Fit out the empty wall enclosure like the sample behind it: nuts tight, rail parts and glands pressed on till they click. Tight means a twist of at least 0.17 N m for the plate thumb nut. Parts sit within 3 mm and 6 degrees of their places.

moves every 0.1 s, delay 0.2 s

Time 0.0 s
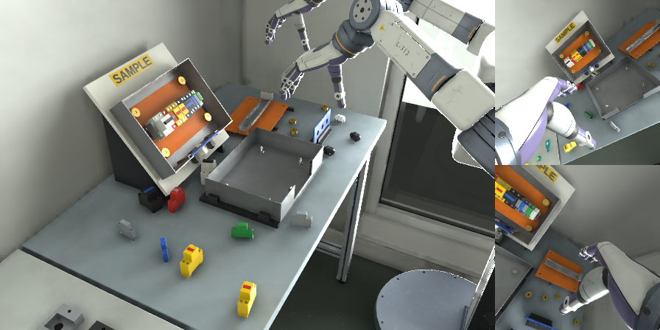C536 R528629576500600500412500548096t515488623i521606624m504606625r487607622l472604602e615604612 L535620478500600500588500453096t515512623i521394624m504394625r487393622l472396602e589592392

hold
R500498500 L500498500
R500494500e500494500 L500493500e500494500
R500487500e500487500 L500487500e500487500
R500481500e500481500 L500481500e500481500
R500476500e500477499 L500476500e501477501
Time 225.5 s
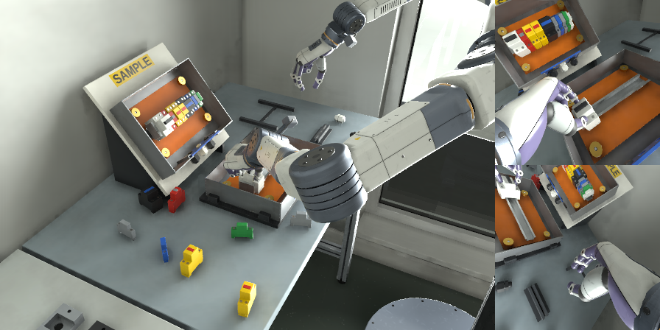C536 R546664580500600500400500493027t515526624i524567625m507567625r490540566l478539559e644588607 L501686499517594530576507436013t516472624i516433625m506455563r489457556l478458551e529612394

L500507498
L500507498
hold
L500507498
hold
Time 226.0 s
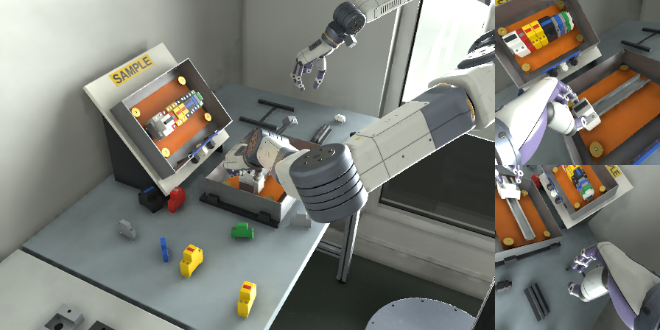C536 R547664580500600500400500493027t515526624i524567625m507567625r490540566l478539559e644588607 L501687499517594530576507435013t517472624i516433625m506455563r489457556l478458551e529612394

L500506498
L501500499
L502494500
L502487502
L502481503t501483495i502520493
L502476503
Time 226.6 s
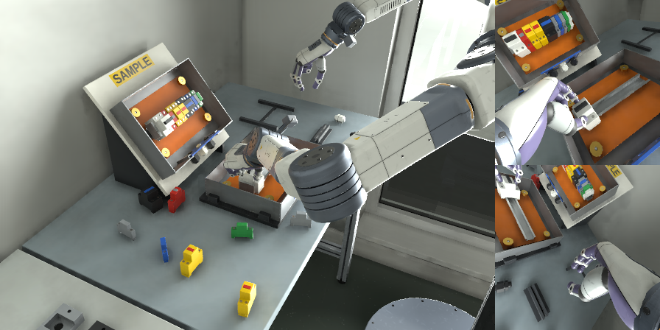C536 R546664580501600500400501493027t515526624i524567625m507567625r490540566l478539559e644588607 L501686499517594529576506436013t516472624i516432626m506455563r489457556l478458551e529612394

L504481502
L502489502
hold
hold
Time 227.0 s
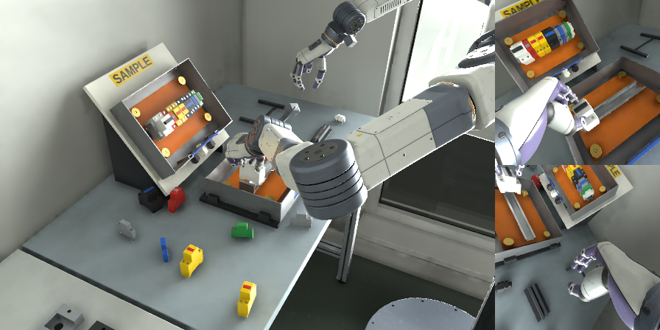C536 R547664580500600500400500493027t515526624i524567625m507567625r490540566l478539559e644588607 L503678501517594529576506436013t515473624i515434625m506455563r489457556l478458551e529609393

hold
hold
hold
L500500501
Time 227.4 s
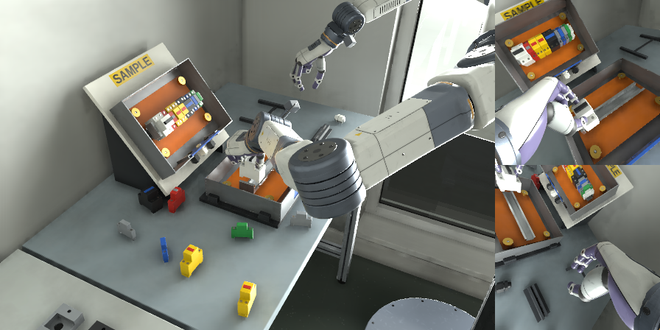C536 R546664580501600500400501493027t515526624i524567625m507567625r490540566l478539559e644588607 L502677501517594529576506436013t515473624i515434625m506455563r489457556l478458551e529609393

L501500501
L501499500
hold
hold
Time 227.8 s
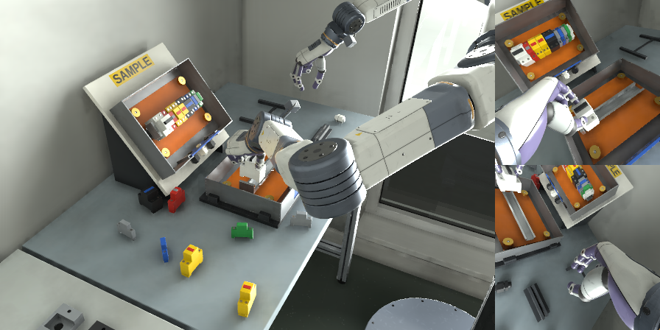C536 R546664580501600500400501493027t515526624i524567625m507567625r490540566l478539559e644588607 L503678501517594529576506436013t515473624i515434625m506455563r489457556l478458551e529609393

hold
L498504499500500499500
L496509497
L496514496500500499500
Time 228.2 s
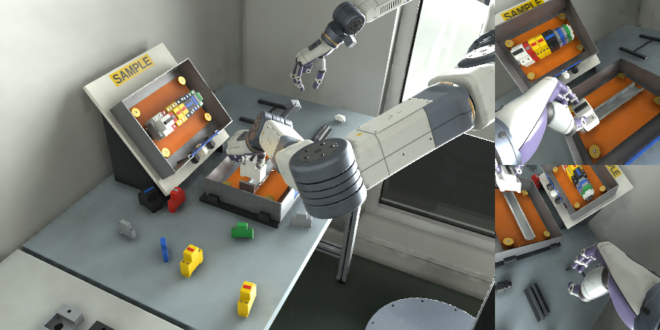C536 R546664580501600500400501493027t515526624i524567625m507567625r490540566l478539559e644588607 L503677501517594529576506436013t515473624i515434625m506455563r489457556l478458551e529609393

L498515496
L499513497
L500509498
L500509499
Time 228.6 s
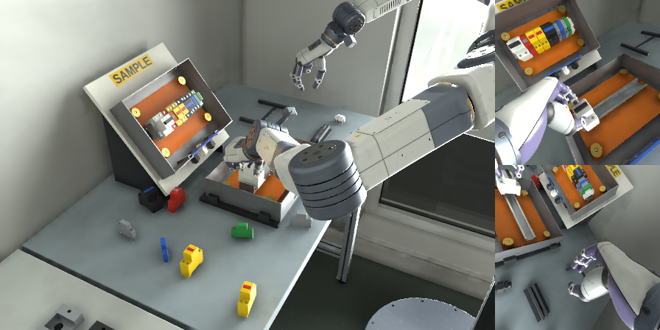C536 R546664580501600500400501493027t515526624i524567625m507567625r490540566l478539559e644588607 L501683499518594529576505435013t515473624i515434625m506455563r489457556l478458551e529611394

L499510499
L499507499
hold
hold
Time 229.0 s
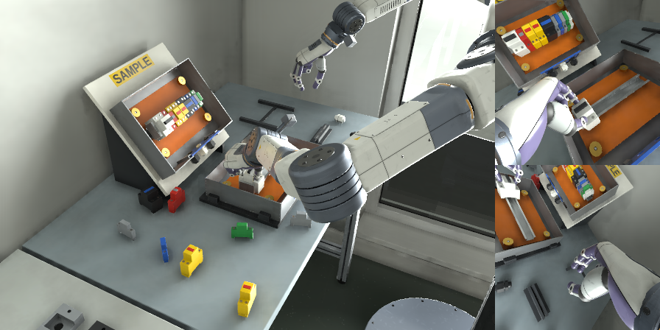C536 R546664580501600500400501493027t515526624i524567625m507567625r490540566l478539559e644588607 L501686499518594529576505435013t515473624i515434625m506455563r489457556l478458551e529612394

hold
L500505498
L499507497
hold
Li503518495
hold
